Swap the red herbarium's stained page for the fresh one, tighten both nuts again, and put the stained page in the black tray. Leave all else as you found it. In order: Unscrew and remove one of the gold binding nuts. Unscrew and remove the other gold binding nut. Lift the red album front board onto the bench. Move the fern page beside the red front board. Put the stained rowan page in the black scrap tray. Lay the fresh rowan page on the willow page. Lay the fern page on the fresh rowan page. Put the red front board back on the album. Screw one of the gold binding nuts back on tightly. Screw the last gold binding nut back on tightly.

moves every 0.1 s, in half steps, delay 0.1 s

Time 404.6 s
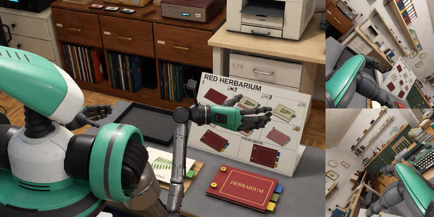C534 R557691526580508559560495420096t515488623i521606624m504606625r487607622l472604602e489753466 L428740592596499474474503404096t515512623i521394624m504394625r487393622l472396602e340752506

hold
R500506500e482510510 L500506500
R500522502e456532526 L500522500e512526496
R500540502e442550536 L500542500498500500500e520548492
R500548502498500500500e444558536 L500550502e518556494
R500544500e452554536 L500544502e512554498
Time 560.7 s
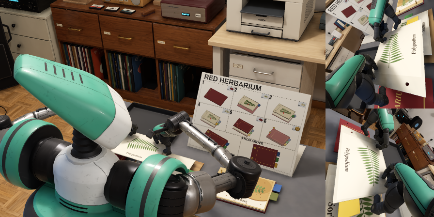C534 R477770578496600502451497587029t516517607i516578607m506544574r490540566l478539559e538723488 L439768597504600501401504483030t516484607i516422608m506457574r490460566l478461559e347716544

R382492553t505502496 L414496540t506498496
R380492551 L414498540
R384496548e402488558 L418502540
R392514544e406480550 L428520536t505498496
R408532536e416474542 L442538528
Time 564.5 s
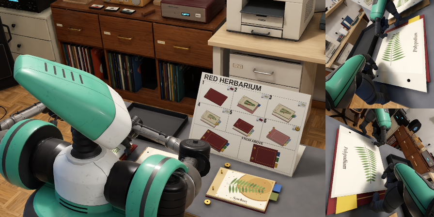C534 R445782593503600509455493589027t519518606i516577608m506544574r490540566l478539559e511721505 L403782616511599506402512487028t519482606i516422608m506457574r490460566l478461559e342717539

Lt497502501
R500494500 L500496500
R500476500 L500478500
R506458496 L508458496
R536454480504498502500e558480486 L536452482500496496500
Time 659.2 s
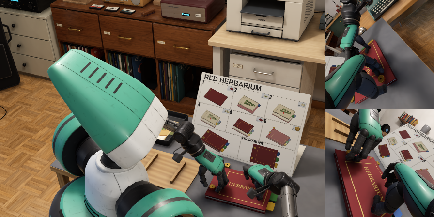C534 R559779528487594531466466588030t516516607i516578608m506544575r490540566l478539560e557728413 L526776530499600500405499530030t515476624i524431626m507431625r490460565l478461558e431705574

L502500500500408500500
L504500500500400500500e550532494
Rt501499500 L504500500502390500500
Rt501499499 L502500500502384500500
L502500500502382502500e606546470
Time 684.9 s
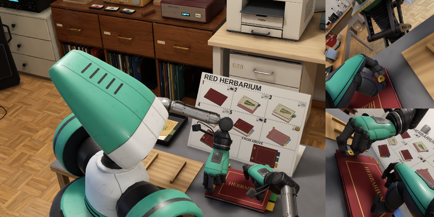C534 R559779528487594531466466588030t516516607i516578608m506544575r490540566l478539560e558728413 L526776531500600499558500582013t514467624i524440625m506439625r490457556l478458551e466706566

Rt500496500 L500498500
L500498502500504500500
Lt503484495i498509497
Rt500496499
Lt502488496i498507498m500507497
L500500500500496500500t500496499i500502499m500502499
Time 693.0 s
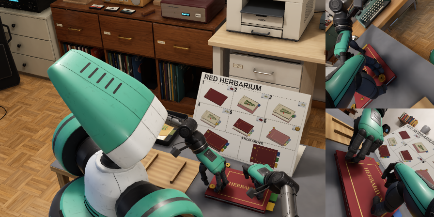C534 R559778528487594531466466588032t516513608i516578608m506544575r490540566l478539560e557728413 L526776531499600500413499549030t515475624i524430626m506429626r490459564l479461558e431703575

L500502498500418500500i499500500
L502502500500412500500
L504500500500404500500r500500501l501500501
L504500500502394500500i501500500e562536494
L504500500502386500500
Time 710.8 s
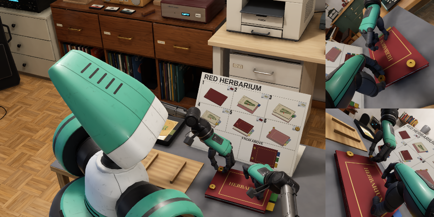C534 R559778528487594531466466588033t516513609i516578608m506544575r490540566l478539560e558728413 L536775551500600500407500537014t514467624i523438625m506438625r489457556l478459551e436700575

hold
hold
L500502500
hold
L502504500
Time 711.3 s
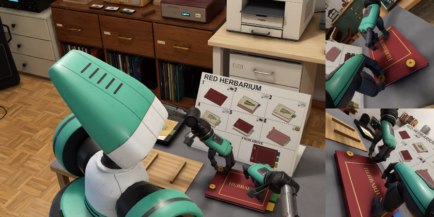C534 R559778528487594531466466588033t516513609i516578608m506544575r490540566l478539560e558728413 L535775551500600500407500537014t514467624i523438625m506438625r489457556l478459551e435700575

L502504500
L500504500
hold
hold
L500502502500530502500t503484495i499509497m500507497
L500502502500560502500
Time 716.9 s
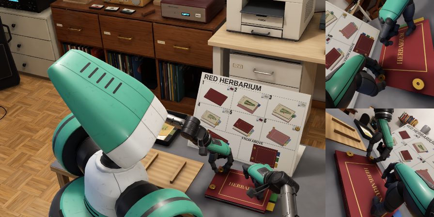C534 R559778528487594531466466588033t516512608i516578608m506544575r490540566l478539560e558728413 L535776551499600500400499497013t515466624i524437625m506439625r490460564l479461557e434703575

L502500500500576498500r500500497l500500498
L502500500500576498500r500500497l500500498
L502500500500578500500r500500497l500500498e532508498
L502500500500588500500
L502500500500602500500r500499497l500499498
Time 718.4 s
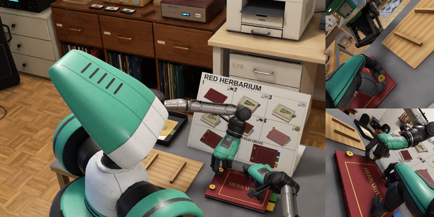C534 R559778528487594531466466588033t516513609i516578608m506544575r490540566l478539560e557728413 L536775550500600499568501574014t515467624i524438625m506439625r490457556l478459551e477709559

Lt502481493i498509497m500510496
L500500500500500500500
Lt503482494
L500500502
hold
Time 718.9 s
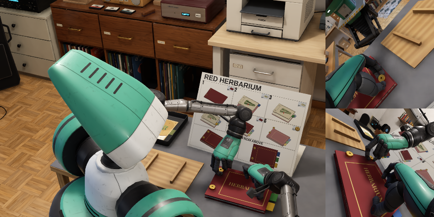C534 R559778528487594531466466588033t516513609i516578608m506544575r490540566l478539560e557728413 L536776550500600499568501573013t515467624i524438625m506439625r490457556l478459551e477709558

L500500500500500500500
hold
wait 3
L500500504502494500500t502489497i499505499m500505498
L498500506502482500500t500499500i500501500m500501500
L498500504502444500500t500501500i500499500m500499500
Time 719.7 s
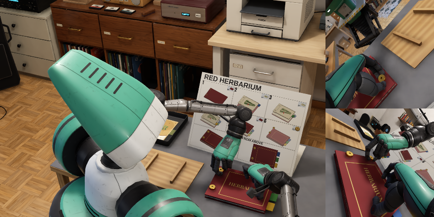C534 R559778528487594531466466588033t516513608i516578608m506544575r490540566l478539560e557728413 L536776550500600500565500576015t514468624i524437626m507438626r490457556l478459551e476709559

L498500504500406500500t500502500i500499500m500499500
L498502504498384500500i500498499m500499499e404502552
L500500502498380498500t501502500i500497500m500499499
Rt500494499 L502500500500380498500t501506500i500494500m500495499r500501502l500501502
L502500500498380498500m500495499r500502506l501502505e390486534
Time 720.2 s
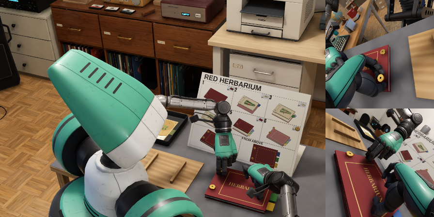C534 R559778528487594531466466588033t516512608i516578608m506544575r490540566l478539560e557728413 L536776551499600501478499598023t515471624i524434625m507434625r490457556l478459551e454709571

L500498500498386498500i500497500m500495500r500501504l500501504
L500498498498392498500i500498500m500499500r500503504
L502498496498402498500r500502504l500500502
L502498496498414496500i500500501
L502498496498422496500i500501500
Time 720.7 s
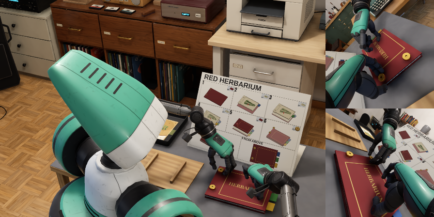C534 R559778528487594531466466588033t516512608i516578608m506544575r490540566l478539560e558728413 L535776551499600501410499543030t515475624i524430625m507430625r490461564l478460556e436704575

L502500494498424498500i500501500r500500502l500500502e478504500
L502500496500422500500e486528496
L502500498500420500500r500499501e494548492
L504500500500408500500r500499501l501500501e512556490
L504502500500394500500
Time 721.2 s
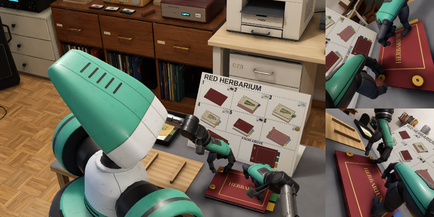C534 R559778528487594531466466588033t516512608i516578608m506544575r490540566l478539560e557728413 L535776551499600499404499473030t515475624i524431625m507430625r490460565l478460558e433711574

L504500500502384500500
L504498502502382500500l500501501
L502500500502414502500
L500502498502460502500
hold
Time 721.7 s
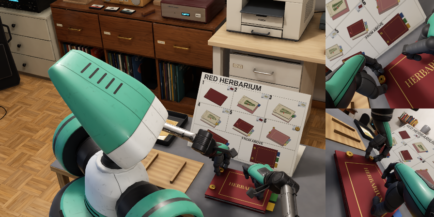C534 R559778528487594531467466588033t516513608i516578608m506544575r490540566l478539560e558728413 L536775551501600500451500413030t515475624i524431625m507430625r490460566l478461560e447720569

L500502500
Rt501494499 L502500500500500502500
L502500500
Lt500497500i500504500m500503500
L502502500500504500500t500491500i500505500m500509500
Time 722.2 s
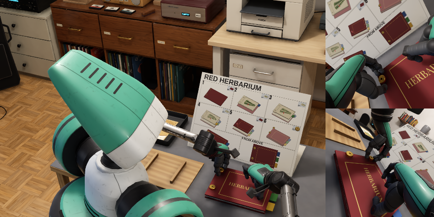C534 R559778528487594531466466588033t516512608i516578608m506544575r490540566l478539560e558728413 L536775551500600500452500413028t515475624i524432625m507431625r490460566l478461560e448720569

L502502500500508500500t500496500i500505500m500510500
L500502500500510500500t500496500i500506500m500504500
L500500500500510502500t500499500i500501500
L502500500500510502500t500493498i499502499m499502499r500500499l501499499
L502500500500522500500t501489497i499504498m499504498r500500497l501500497e482486508
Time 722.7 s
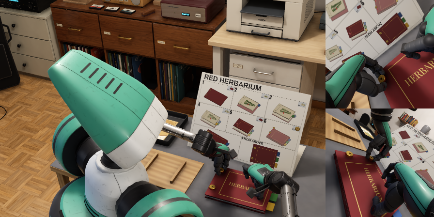C534 R559778528487594531466466588033t516512609i516578608m506544575r490540566l478539560e558728413 L536775551500600500445500417017t515470624i524437625m506437625r490460566l479461560e446720570

Rt500494499 L500500500498560500500t500491497l501500497
L500500502498594500500t500491497m500504498r500500497l501500497
L500500502500610500500t500489497i499505499m500505498r500500497l501500497
L500500500500608498500t500487496i499506498m500506498r500500497e448460510
L500500502498598498500t500485495i499508497m500507497r500500497l500500498
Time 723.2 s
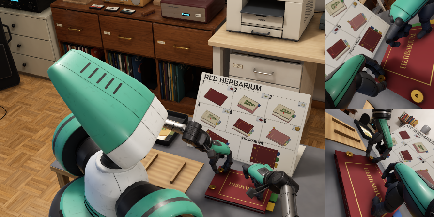C534 R559778528487594531466466588033t516512609i516578608m506544575r490540566l478539560e557728413 L536776551499600501403499477014t516467624i523438625m506438625r490460561l480461555e433712573

L502498502498588498500t500484494m500508496r500500497l500500498
L502500502498584500500
L502500504500582500500m500508497r500499498l500499498
L502498504500582498500
L504498502498588500500
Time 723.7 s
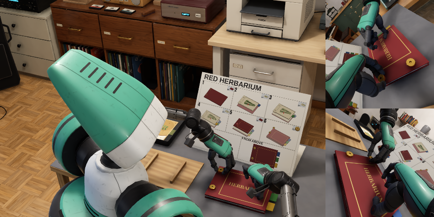C534 R559778528487594531466466588033t516512609i516578608m506544575r490540566l478539560e557728413 L535776551500600501413499550014t516467623i524438625m506438625r490459558l479460552e435710574

L504500502498598500500t500485495r499499499l500499499e566516492
L504500502498608500500
Rt501494499 L504498502500614500500
L504498500500616502500i498509497m500509496r500499499l500499500e610506470
L504498500500616502500
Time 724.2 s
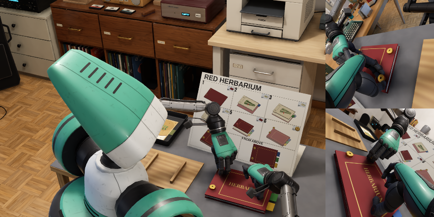C534 R559778528487594531466466588033t516512609i516578608m506544575r490540566l478539560e557728413 L536776551501600500489500599014t515467623i524438625m506438625r490458557l478459551e456713569

L502498500500616502500e610486454
L502498502502616502500
L502498502502596502500
L500498500502554504500
hold
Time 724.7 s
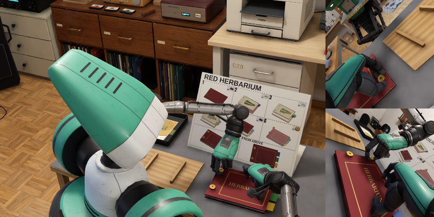C534 R559778528487594531466466588033t516513609i516578608m506544575r490540566l478539560e557728413 L536776551501600499566500575014t515467623i524438624m506438625r490458556l478458551e476711559

hold
L500498502500496500500t501488496i499506498m500507497r500499499
L502498502500484500500t501495499i500502500m500503499
Rt500494499 L500500500500448500500t500501500i500499500m500499500r500501500e466498526
L500500500500408500500t500501500i500499500m500499500r500501500
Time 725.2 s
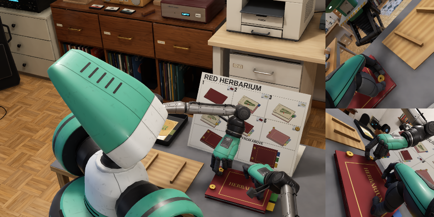C534 R559778528487594531466466588033t516513609i516578608m506544575r490540566l478539560e557728413 L536776551500600500555500583016t514468624i524438625m507437625r490457556l478458551e473711560

L500500502500386500500t500502500i500498500m500498500
L500500502498380500500t501502500i500498500m500498500
L500500500498380498500t501504500i500496500m500497500e386496542
L500498498498382498500
L500498498498386498500t500502500m500498500
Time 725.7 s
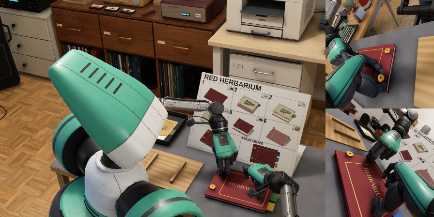C534 R559778528487594531466466588033t516512609i516578608m506544575r490540566l478539560e558728413 L536776551499600501458498591024t515472624i524433625m507433625r490458556l478458551e448711572

L500500498498392498500t500502500m500499500r500501502l501502502
L500500498498402498500t500502500i500499500m500499500r500501506l500501503e436474510
L500498496498412498500r500501505l501502506
L502498496498420498500
L502500494498420498500t500501500r500500502l500501504e474512498
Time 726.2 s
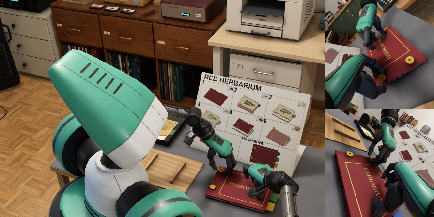C534 R559778528487594531466466588033t516512609i516578608m506544575r490540566l478539560e558728413 L535776551499600500404499530028t515474624i524432625m507431625r490459562l479461557e433706574

Rt501494499 L502500496500418500500t500501501i500499501r500500502l500500502e484540492
L502502498500412500500r500500502l500500502e496560486
L502500500500400500500r500500502
L504500500500388500500r500500502
L504500500502382500500r500500502
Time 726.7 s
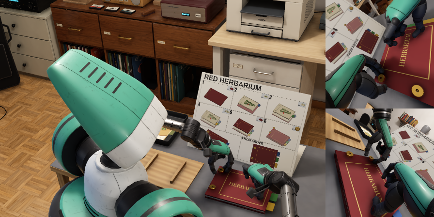C534 R559778528487594531466466588033t516512609i516578608m506544575r490540566l478539560e557728413 L536775551500600499414499449029t514475625i524431626m507431625r490460565l479461559e435718572

L504502500502388500500
L502500500502428502500m500499500
L500502498502470502500
hold
hold
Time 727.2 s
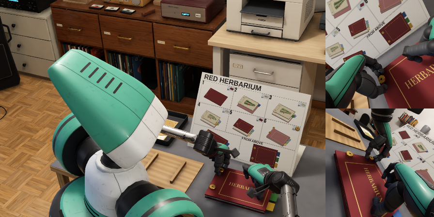C534 R559778528487594531466466588033t516512609i516578608m506544575r490540566l478539560e557728413 L536776551501600500452500412030t514475625i524431626m507430625r490460566l479461559e447725568

L500500500500504502500t501496500i500504500m500503500
L500500500500508502500t501494500i500507500m500508500
L500500500500510502500m500510500
L500500500500510500500t500495500i500507500m500505500
L502500500500510500500t500496500m500501500
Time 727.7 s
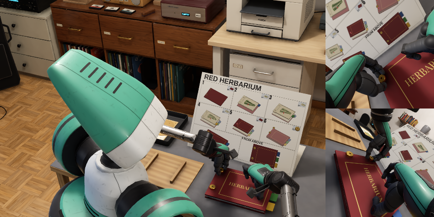C534 R559778528487594531466466588033t516512609i516578608m506544575r490540566l478539560e557728413 L536775551500600500447500415017t515470625i524437626m507438626r490460566l479461559e445724568

L502502500500518500500t500496499i499504499m500502499
L500502500500552500500t501489496i498506497m499506497r500500498l500500498
L500502500498588500500t502482493i498509496m499510496r500500497l501500497
L500500500498608500500i498510496
L500500500500610500500t501483494r500500497l501499497e446456516
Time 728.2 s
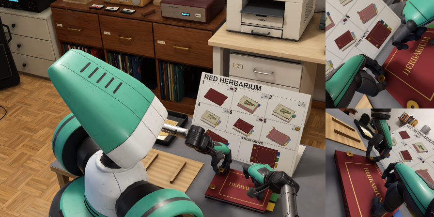C534 R559778528487594531466466588034t516512609i516578608m506544575r490540566l478539560e557728413 L536776551499600500411499455013t516467624i524438625m506439625r490460563l479461557e435719571

L500500500500602498500r500500497e470450514
L500500500498590498500l500500498e490446514
L500500502498582500500r500500497l500500498
L500500504500580500500
L500500502500582500500r500499497l500499498
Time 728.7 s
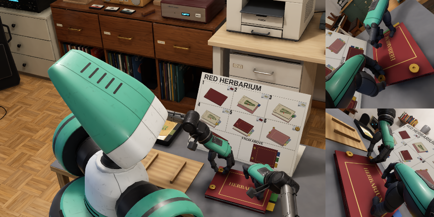C534 R559778528487594531466466588033t516512609i516578608m506544575r490540566l478539560e558728413 L536776551500600501406499534013t515467624i523438625m506439625r490460559l479460553e433710574

Rt500494499 L502500502498586500500
L502500502498596502500
L502500502500606502500m500509496r499499499l500499499
L502500502500614502500e596512480
L500500502500616502500
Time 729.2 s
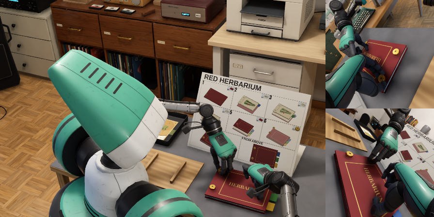C534 R559778528487594531466466588033t516512609i516578608m506544575r490540566l478539560e558728413 L536776551500600501465500594013t516467624i524438625m506439625r490458557l478458552e449714571

L500500502500616502500t500484494r500499499l500500499
L500500502500616502500e610494454
L500500502500616502500
L502498502502602502500
L502498500502562502500
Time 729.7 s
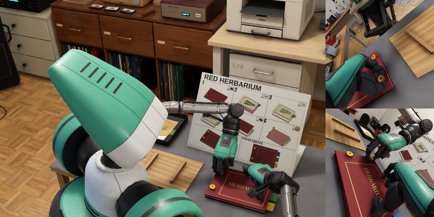C534 R559778528487594531466466588033t516512609i516578608m506544575r490540566l478539560e557728413 L536776551501600499559500580013t514467623i523439625m506439625r490458556l478458551e474713560

hold
L500498502
hold
Lt502489497i499506498m500507497
L500500502500494500500t501497500i500501500m500502500
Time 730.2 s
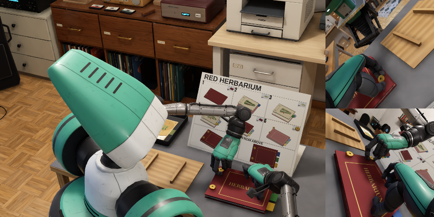C534 R559778528487594531466466588033t516512609i516578608m506544575r490540566l478539560e557728413 L536776551500600500567500574014t514468624i523439625m506439625r490458556l478458551e476713558

L500500502500478500500t500501500i500499500m500499500
L500500502500438500500t500501500i500498500m500498500e458502528
L500502502500402500500t500502499i500498499m500498499
L500502500500384500500t501502500i500497500m500498500
L500500500498380498500t501505500i500494500m500496499r500501502l500501501e388504548
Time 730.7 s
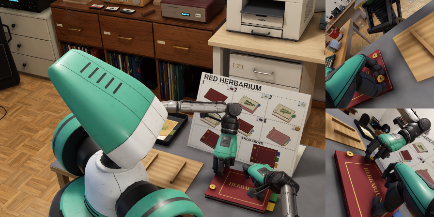C534 R559778528487594531466466588033t516512609i516578608m506544575r490540566l478539560e557728413 L536776551499600501516499599020t513470623i524436625m506435625r490458556l478458551e463714566

L502500500498380498500m500495500r500503503l501503503
L500500498498380498500t501504501m500495500r500502506l501502505
L502498496498386498500m500498500r500501504
L500498498498394498500r500500503e418478514
L502500496498404496500m500501500r500500502l500499503
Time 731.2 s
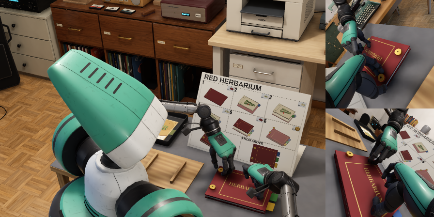C534 R559778528487594531466466588033t516512609i516578608m506544575r490540566l478539560e557728413 L535776551498600501425498566030t515475625i524431625m506430625r490460562l479461556e439712573

L502498496498412496500r500500502
L500500494498416498500r500500502l500500502
L500500494498416498500r500500502l500500501e478520496
Rt501494499 L502500494500412498500r500500502l500500501e488548490
L502500498500404500500
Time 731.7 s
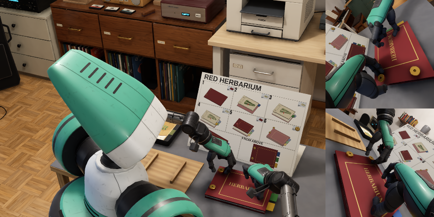C534 R559778528487594531466466588033t516512609i516578608m506544575r490540566l478539560e558728413 L535776551499600500400499496030t515476625i524431625m506431625r490460565l478460559e431714573

L504498500500394500500l501501501
L506498500500386500500
L504500500502382500500
L502500498502402500500
L502500498502446500500
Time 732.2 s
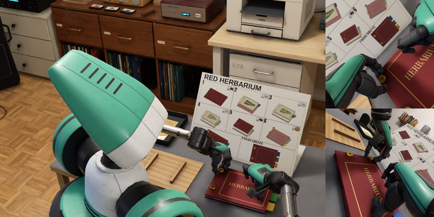C534 R559778528487594531466466588033t516512609i516578608m506544575r490540566l478539560e558728413 L536775551501600499445500416030t515476625i524431625m506431625r490460566l479461560e444725568

hold
hold
hold
L502500500500504502500t500494499i500504500m500504500
L502500500500508502500i500509500m500510500
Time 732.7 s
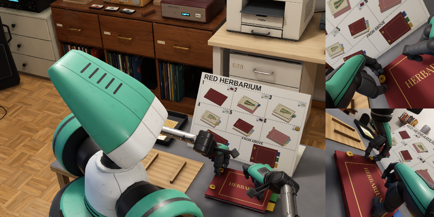C534 R559778528487594531466466588033t516512609i516578608m506544575r490540566l478539560e558728413 L536776551500600500451500413028t515475625i524432625m506431625r490460566l479461560e446726567

L502502500500510500500t500495500i500509500m500507500
L500502498500510500500t500497500i500504500m500505500
L500502498500510500500t500501500i500499500m501500500
L500500500500518500500t501494498i499503499m500503499r500500499l500500499
L500502500500552500500t501487496i499507498m500507497r500500497l500500497
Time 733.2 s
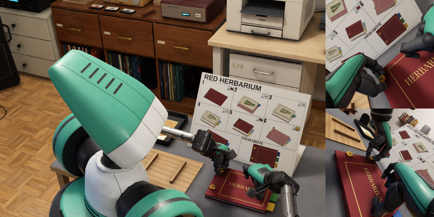C534 R559778528487594531466466588033t516512609i516578608m506544575r490540566l478539560e558728413 L536776551500600500442500419017t515470624i524437625m507438625r490460566l479461559e444725568

L500502500500588502500t501488497l501500497e436462520
L500500500498608500500t501489497i499507498r500500497
L500500500498610500500t501486496i499508497m499507497r500500497l501499497
L500500498498602500500t501485495i498509497m499508497e470452514
L500500500498592498500r500500497l500500498e492446514
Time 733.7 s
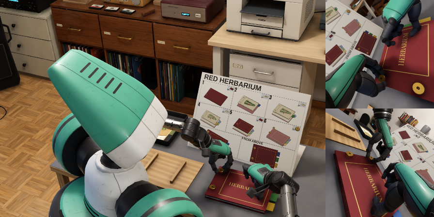C534 R559778528487594531466466588034t516512609i516578608m506544575r490540566l478539560e558728413 L536776551499600501400499491013t515467623i524439625m506439625r490460561l479460555e431715573

L500500502498586498500r500499497l500500498
L500500502500584500500l500500498
L502500502500584500500
L502500502498590500500t500486495i499510497m500508496r499499498l500499499
L502500502498600500500
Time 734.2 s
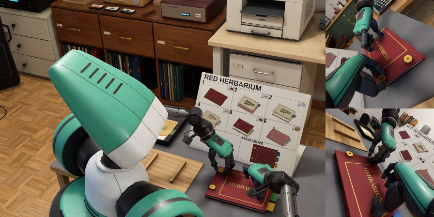C534 R559778528487594531466466588034t516512609i516578608m506544575r490540566l478539560e558728413 L536776551500600501422499562013t516467623i524438625m505439625r490459558l479460552e437712573

L502500502498610500500e584516486
L502500502500614502500r500499499l500499499
L502500502500616502500
L502500502500616502500e610498460
Rt500494499 L502500502500616500500
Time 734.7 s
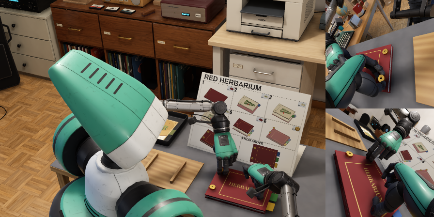C534 R559778528487594531466466588034t516512609i516578608m506544575r490540566l478539560e558728413 L536776551500600500510500600013t515467623i524439625m505439625r490458556l478459551e461715567

L502500502502614500500t500489496i498508497m501507497r500499499
L500500500502594502500t500487496i498509497m500508497
L500498502502552502500t500492498i499506498m500506498
hold
Rt500494499 Lt501489497i499506498
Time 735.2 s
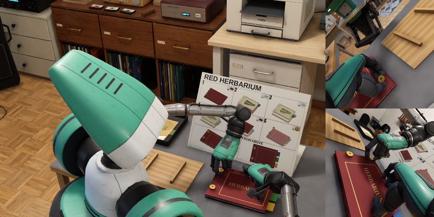C534 R559778528487594531466466588033t516512609i516578608m506544575r490540566l478539560e558728413 L536776551500600499567500574014t514468624i524439625m506439625r490457556l478458551e475713558

Lt502487496i499507498m500507497
L502500500500500500500t502486496m500508497
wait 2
L500500502
L502500500500500500500
hold
